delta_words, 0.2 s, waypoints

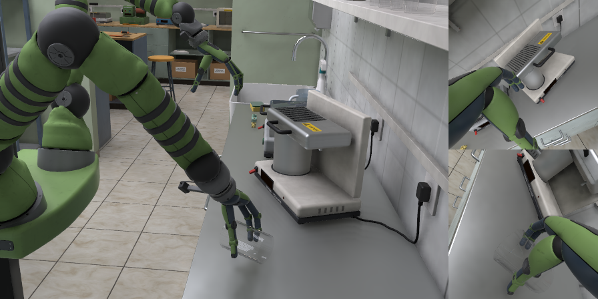R 63 593 982, 24 95 -20, 54 4 84, 76, tips 15 -6 147, 23 85 144, 6 85 144. L -21 322 1451, 0 100 0, -100 0 9, 118, tips 15 27 141, 23 -110 144, 6 -110 144. Camera 1484, 1 34 94, 100 -3 0

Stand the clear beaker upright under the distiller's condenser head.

R right 1 up 21 tipaway 1 close 16t500511501i499490499m500491498 L right 0
